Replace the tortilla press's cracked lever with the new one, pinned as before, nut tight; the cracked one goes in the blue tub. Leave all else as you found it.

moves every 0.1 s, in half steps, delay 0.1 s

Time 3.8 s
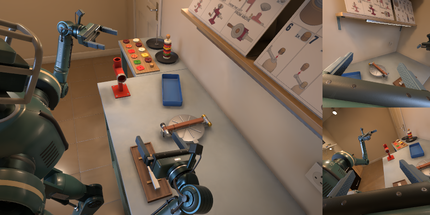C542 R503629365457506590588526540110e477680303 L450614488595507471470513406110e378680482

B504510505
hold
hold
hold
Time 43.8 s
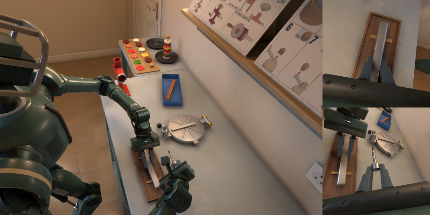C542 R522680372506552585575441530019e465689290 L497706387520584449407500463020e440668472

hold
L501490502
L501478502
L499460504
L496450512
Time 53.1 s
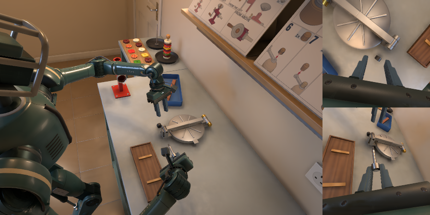C542 R522683385506552585575441530019e467690296 L510689451520596481430501429041e431652487

R503526607e510504577 L481524507506536506500
R503536601e504502573 L487536505506534506500
R502546586 L492542503508534506500
R501556552 L496540501508530504500
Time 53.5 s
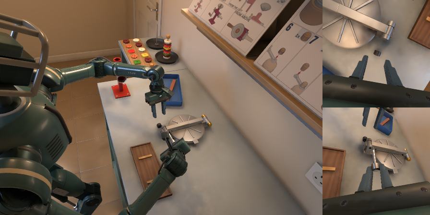C542 R523690407506552585575442530019e469691312 L506695452511598482414500450041e431652487

R501558521 L498530501505522502500
R501542502 L500516500503512501500
hold
hold
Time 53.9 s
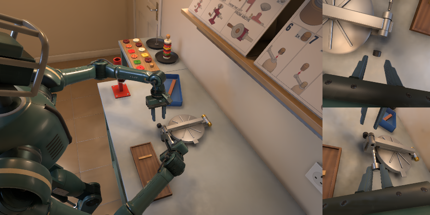C542 R523700411506552585575441530019e467692316 L506700452506598484407500462041e432654485

hold
L501520496500500500491
L501538491
L501540491
L502528495
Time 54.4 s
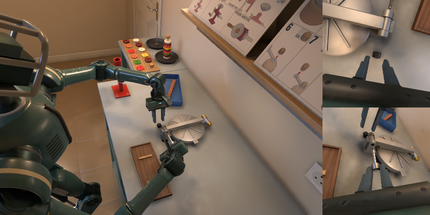C542 R523700411506552585575441530019e467692316 L506704451506598484407500462032e433656485

L502524495
L501520496
L501512497
hold
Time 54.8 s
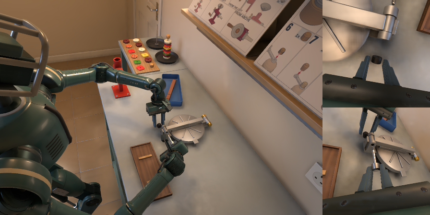C542 R523700411506552585575441530019e467692316 L507710450506598484407500462032e433658484

hold
L500500500500500500468
hold
hold
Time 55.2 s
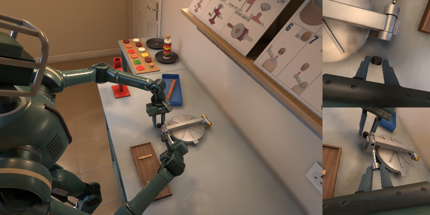C542 R523700411506552585575441530019e467692316 L507710450506598484407500462029e433658484

hold
hold
hold
L500484500
L500470500501500497500
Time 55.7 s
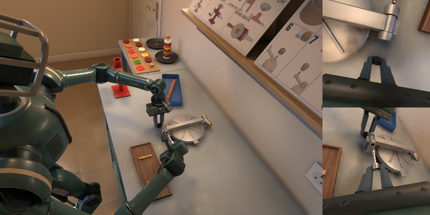C542 R523700411506552585575441530019e467692316 L507710450506598484407500462021e433658484

L502466499506500485500
L503472497510500473500
L504474494514498468500
L506476492514500468500
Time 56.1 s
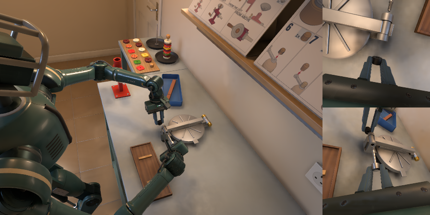C542 R523700411506552585575441530019e467692316 L507703450519598489408514462021e428656487

L507480485511500475500
L508488480505500484500
L507494485
hold
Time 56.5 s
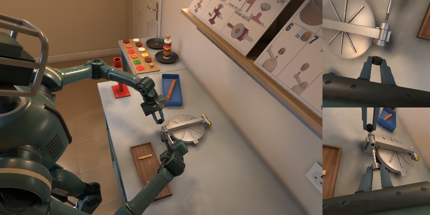C542 R523700411506552585575441530019e467692316 L509700446535594495412531464021e427656488

hold
hold
R498500505
R496500508
R494500513
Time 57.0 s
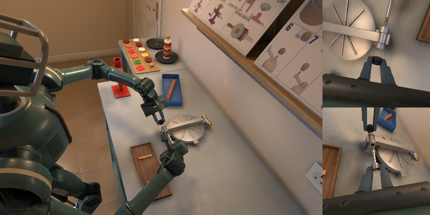C542 R523700411506552585575441530019e467692316 L509700446535594495412531464021e427656488

R493500517
R492500520
R493500517
R493500517
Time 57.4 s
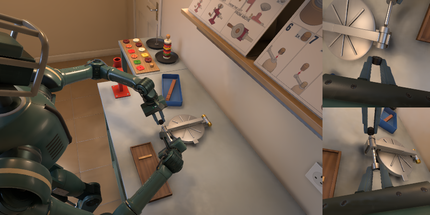C542 R522700415506552585575441530019e467692318 L509700446535594495412531464021e427656488

R494498519 L499500498
R492500520
R492500520499500498500
R492500520 L500500500
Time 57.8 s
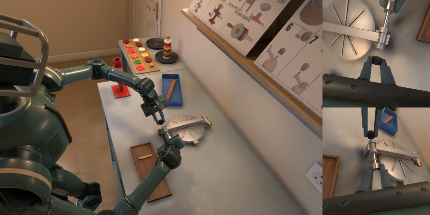C542 R520700419507552585575441530019e467692321 L509700446535594495412531464021e427656488

R491500522e496502520
R491500522
R491500522
R491500518
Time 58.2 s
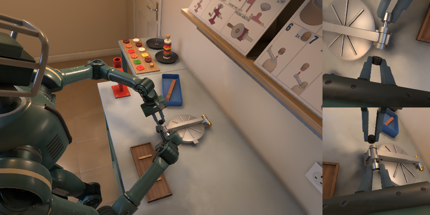C542 R518700423507552585575441530019e466692324 L509700446535594495412531464021e427656488

R494500515
hold
hold
hold
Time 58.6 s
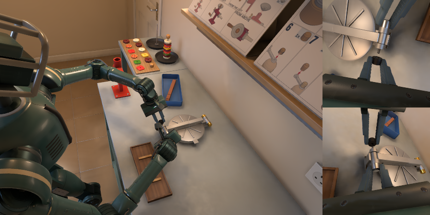C542 R517700426507552585575441530019e466692326 L509700446535594495412531464021e427656488

L502500495
L504500488
L506502485
L504502488
L505500490
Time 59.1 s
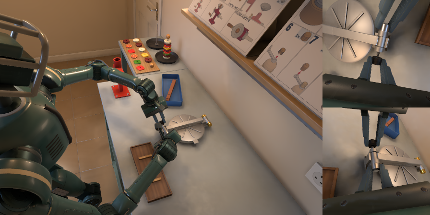C542 R517700426507552585575441530018e466692326 L510700444535594495412531464021e428656487

L505498490
L505500490
R498500505499500503500 L503500490
R496500506496500512500 L502500495
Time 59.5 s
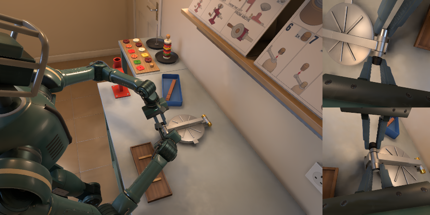C542 R517700426507552585575441530019e466692326 L511700442535594496412531464021e430657486

R496500506491500524500
R495500504488500532500
R495500504488500532500 L501498496
R495500504488500532500
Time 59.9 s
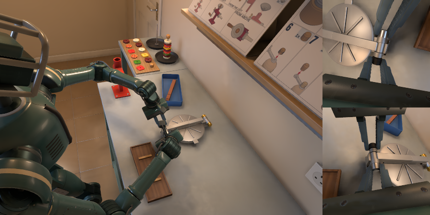C542 R517700426498559581584457534018e470687329 L511700442535594496412531464021e431657486

R495500504488500532500
R497500503488500532500
R497500503489500529500
R497500503494500519500
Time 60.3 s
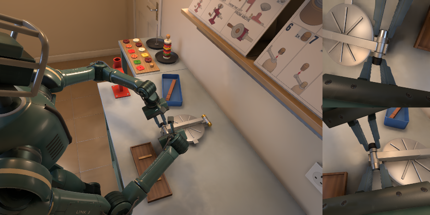C542 R517700426485563576590477536018e474682333 L511700442535594496412531464021e431657486

hold
hold
L501500496498500501510
L501500496498500501504
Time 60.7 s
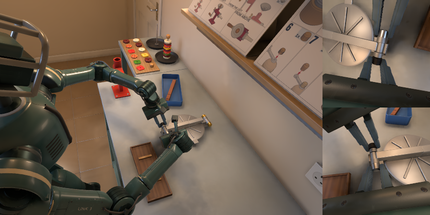C542 R517700426480564574592486537018e475680334 L511700442534594496412531464021e431657486

hold
hold
hold
hold
L501500497499500498500
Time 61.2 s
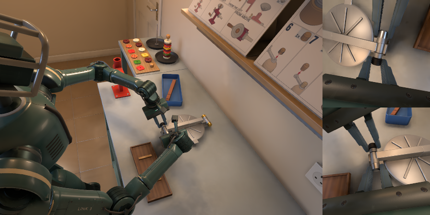C542 R517700426480564574592486537018e475680334 L511700441534594496412530464025e431657486

hold
L501500502
L501492504
L504492505
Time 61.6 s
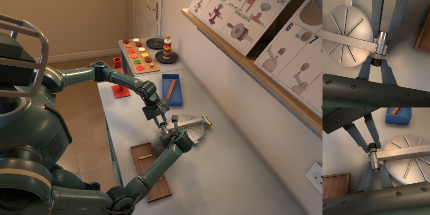C542 R517700426480564574592486537018e475680334 L511700441535594496412531464025e431657486

L511520507
L517548507
L508546506
L494518500
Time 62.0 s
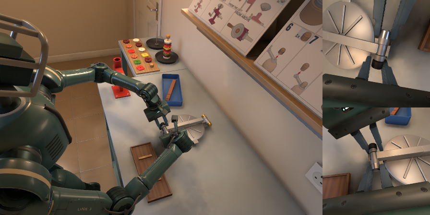C542 R517700426480564574592486537019e475680334 L513705442535594495412531464025e431658485

R497500503 L481478494
L480450492
L490454495
L505482502
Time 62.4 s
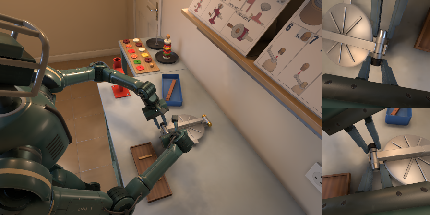C542 R517700426480564574592486537018e475680334 L510700441535594496412531463025e430657486

L517522507
L520552508
L508544506
L493516498
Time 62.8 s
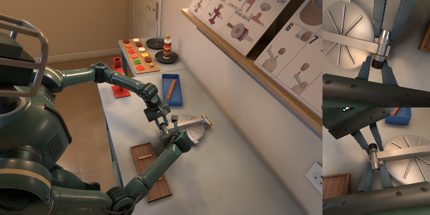C542 R517700426480564574592486537019e475680334 L513705442535594495412531464025e431658485

L480478492
L480450492
L490456497
L505482502
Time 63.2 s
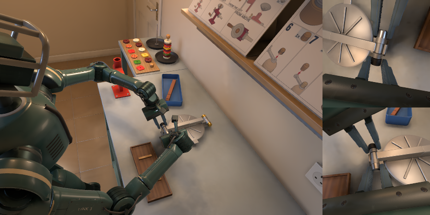C542 R517700426480564574592486537018e475680334 L510700441535594496412531463025e430657486

L517522507
L519550506
L508544504
L493518498
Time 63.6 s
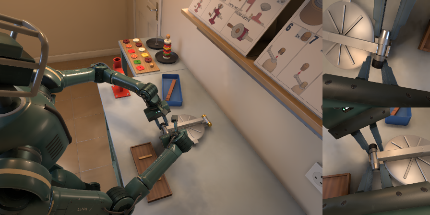C542 R517700426480564574592486536019e475680334 L513705442534594495412531464025e431658485

L481478494
L478450493
L490454497
L505482502
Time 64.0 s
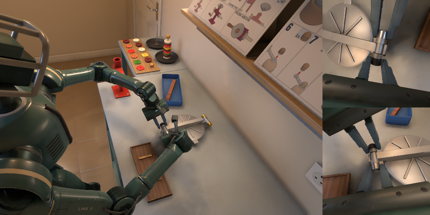C542 R517700426480564574592486537019e475680334 L510700441535593496412531463025e430657486

L517522507
L520550508
L508544504
L493516498
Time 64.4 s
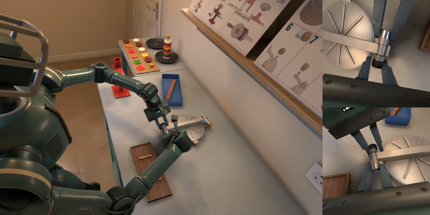C542 R517700426480564574592486537019e475680334 L513705442534594495412531464025e431658485

L481478494
L480450492
L490456495
L505482502
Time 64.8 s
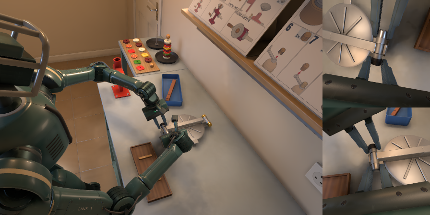C542 R517700426480564574592486537019e475680334 L510700441535594496412531463025e430657486

L517522507
L520550508
L508544504
L493516498
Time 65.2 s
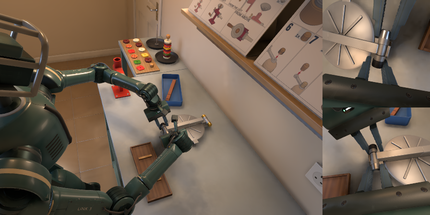C542 R517700426480564574592486537018e475680334 L513706442535594495412531464025e431659485

L481476494
L480450492e498474511
L490454495
L504478499
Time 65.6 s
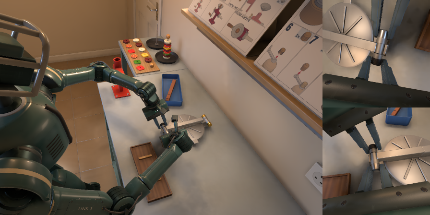C542 R517700426480564574592486537019e475680334 L511700441535594496412531463025e430657486

L517522507
L520552508
L508546506
L496522501
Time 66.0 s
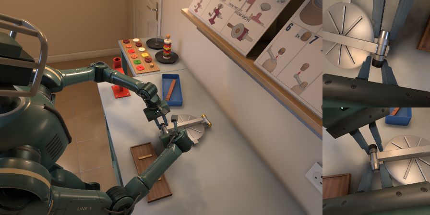C542 R517700426480564574592486537019e475680334 L512704442534594495412530464025e431657485

L485478493
L480450492
L490454495
L504478501
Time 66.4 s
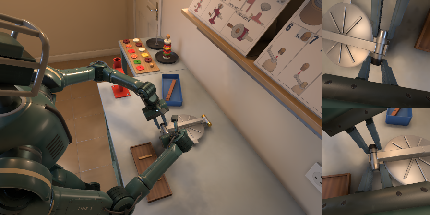C542 R516700426480564574592486537019e475680334 L510700441535594495412531463025e430657486

L517522507
L520550508
L510544505
L494522502
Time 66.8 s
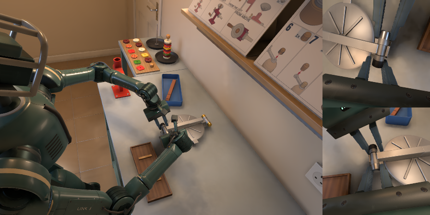C542 R517700426480564574592486537019e475680334 L513705442535594496412531464024e431658485

L483480493
L481450494
L490452495
L506476500
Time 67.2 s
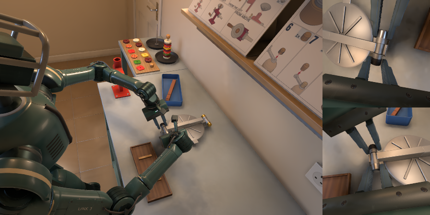C542 R516700426480564574592486537019e475680334 L510699441535594496412531463025e430656486

L519522506
L520552508
L511550507
L498526501
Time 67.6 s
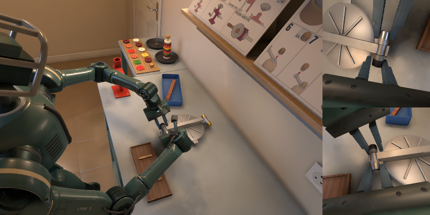C542 R516700426480564574592486537019e475680335 L512704442534594495412530464025e431657485

L485480494
L481450494502500499504
L488460496
L503490501499500503500
